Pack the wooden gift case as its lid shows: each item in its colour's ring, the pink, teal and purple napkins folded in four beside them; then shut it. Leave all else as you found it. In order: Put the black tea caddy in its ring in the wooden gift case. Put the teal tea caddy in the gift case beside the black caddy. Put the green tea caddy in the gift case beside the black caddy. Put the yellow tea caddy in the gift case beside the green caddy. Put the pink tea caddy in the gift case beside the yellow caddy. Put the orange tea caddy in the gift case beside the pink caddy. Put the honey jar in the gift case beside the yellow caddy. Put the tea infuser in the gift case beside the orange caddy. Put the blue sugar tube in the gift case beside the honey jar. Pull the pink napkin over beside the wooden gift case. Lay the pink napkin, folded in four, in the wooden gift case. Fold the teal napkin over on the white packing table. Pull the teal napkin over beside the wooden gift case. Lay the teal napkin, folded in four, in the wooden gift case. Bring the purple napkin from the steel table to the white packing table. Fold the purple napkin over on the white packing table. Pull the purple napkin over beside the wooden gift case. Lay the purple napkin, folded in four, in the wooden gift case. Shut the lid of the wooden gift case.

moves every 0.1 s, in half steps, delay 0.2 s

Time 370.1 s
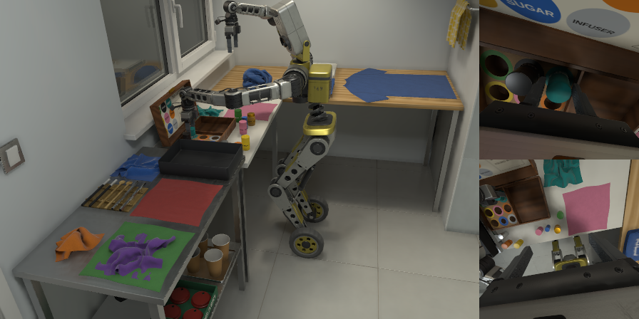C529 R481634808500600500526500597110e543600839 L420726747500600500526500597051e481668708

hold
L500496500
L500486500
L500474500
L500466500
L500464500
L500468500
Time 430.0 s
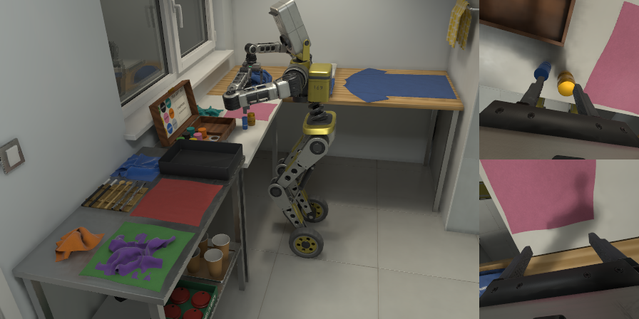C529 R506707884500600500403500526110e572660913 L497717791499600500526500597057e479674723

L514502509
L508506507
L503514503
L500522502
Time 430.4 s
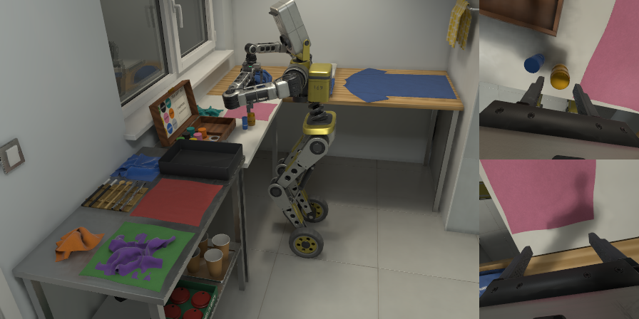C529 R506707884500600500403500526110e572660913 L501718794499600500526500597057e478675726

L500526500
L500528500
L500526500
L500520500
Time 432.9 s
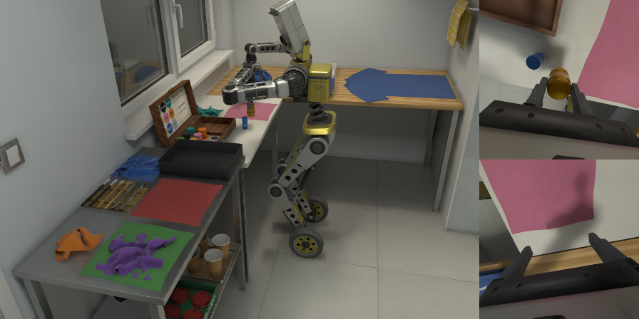C529 R506708884500600500403500526110e572660913 L501710794500600500526500597045e477665727

L488472482e503480477
L482484473
L476490466
L470494457
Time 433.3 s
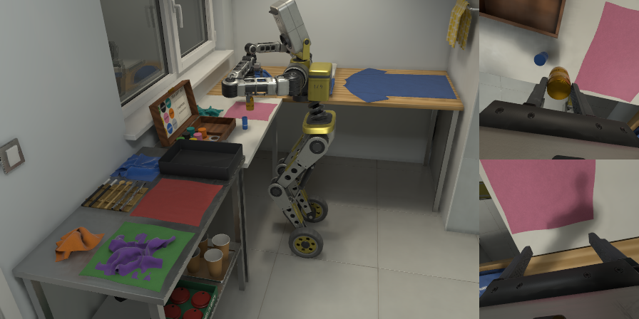C529 R506708884500600500403500526110e572661913 L499702791500600500526500597045e478659722

L466500446
L458500439
L453500433
L449500425
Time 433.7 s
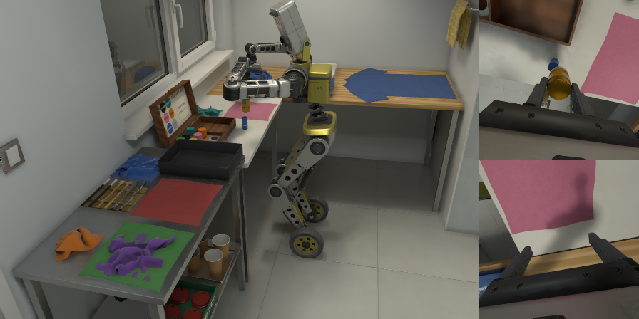C529 R506707884500600500403500526110e572661912 L492701781500600500526500597045e481661709

L446500420
L442500414e542500421
L440500411
L439502409
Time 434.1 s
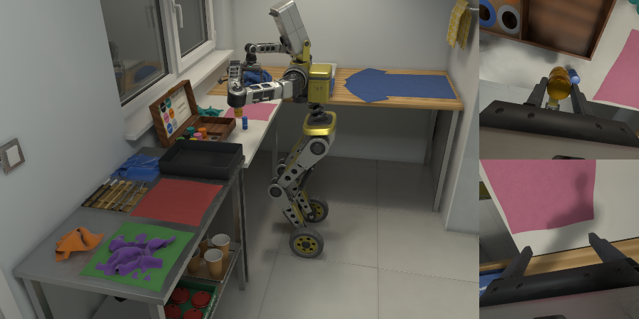C529 R506707884500600500403500526110e572660913 L481702764500600500526500596045e489662691

L437502409
L438500411
L440500413
L442500414500500500500
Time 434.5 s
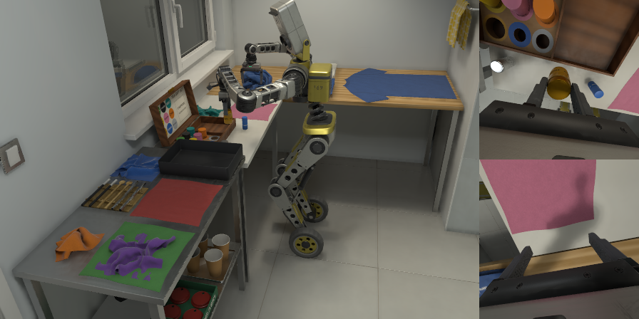C529 R506708884500600500403500526110e572660913 L467702743500600500526500597045e499663679

L443500418
L447502426
L452502431
L458502439e507494492
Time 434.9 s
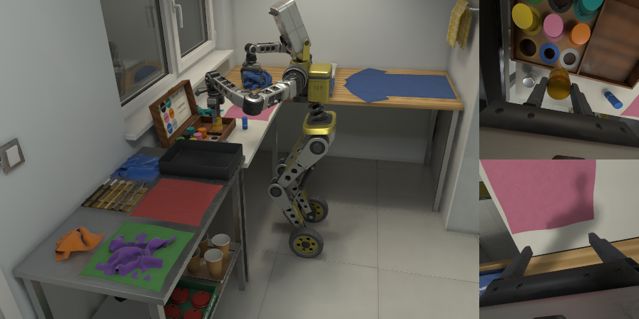C529 R506707884500600500403500526110e572660913 L454702725500600501526499597045e504664674

L464502446e503494495
L470500457e500498500
L479502468
L488504482
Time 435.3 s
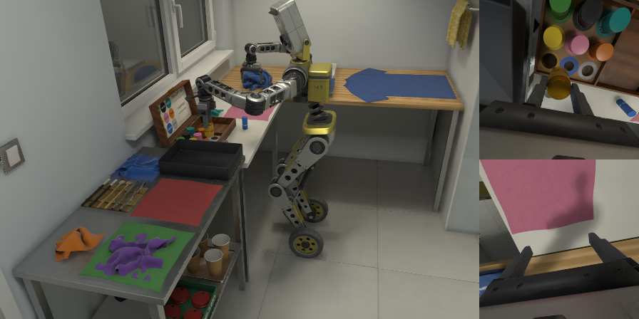C529 R506708884500600500403500526110e572660913 L445703711500600501526499597045e505663673

L494508491
L497514495
L497524497
L498532498
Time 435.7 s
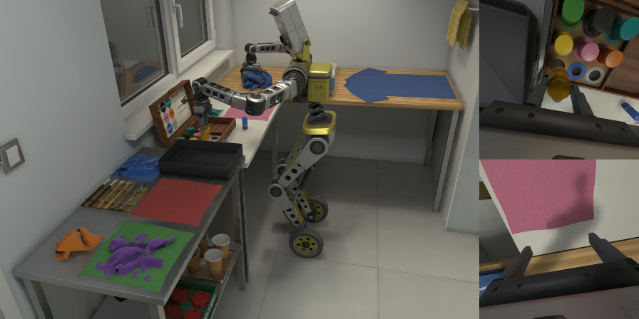C529 R506707884500600500403500526110e572660913 L443705708500600500526500596045e505664673

L498536498
L500536498
L500532498
L500524500
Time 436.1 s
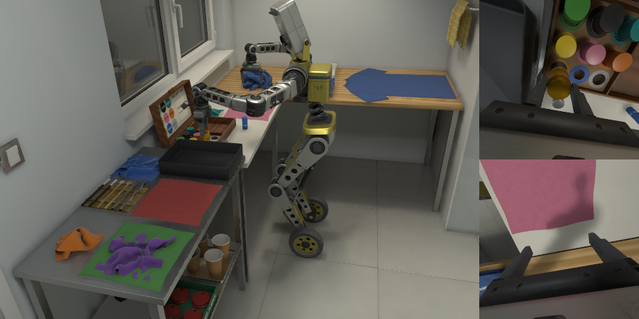C529 R506707884500600500403500526110e572660913 L442712707500600500526500597045e506666673

L500516500
L500508500
hold
hold
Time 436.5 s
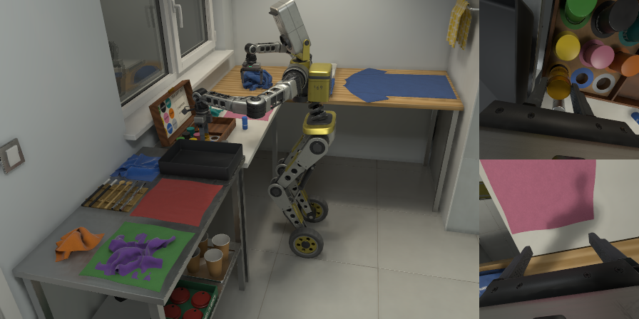C529 R506707884500600500403500526110e572660913 L442717707500600500526500597045e506667673

hold
L500504500
L500508500
L500510500
L500510500
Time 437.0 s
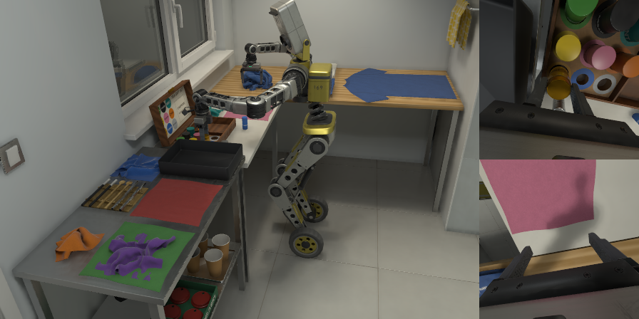C529 R506707884500600500403500526110e572660913 L442718707500600500526500597045e506667673

L500510500
L500510500
L500510500
L500510500
